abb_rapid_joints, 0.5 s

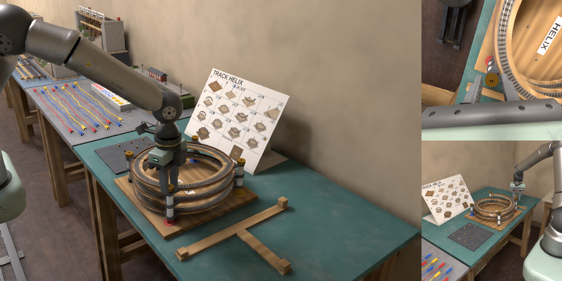R joints 66 37 35 97 -25 54 -138, 449 -353 137, 0 0 -100, 90 44 0, 34. Torso joints 512. Base. Camera 36 -1085 691, 54 72 -45, 81 -59 3
MoveAbsJ [65.8,37.5,34.6,96.6,-25.3,53.8,-137.9], vmax, fine, tool0;
g_MoveTo 34.3;
Set_torso [512.0];
Set_base [0.0,0.0,0.0];

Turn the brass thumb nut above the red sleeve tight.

MoveAbsJ [65.9,37.7,34.9,96.4,-25.4,54.2,-139.3], vmax, fine, tool0;
g_MoveTo 0.3;
Set_base [0.0,-0.2,0.0];
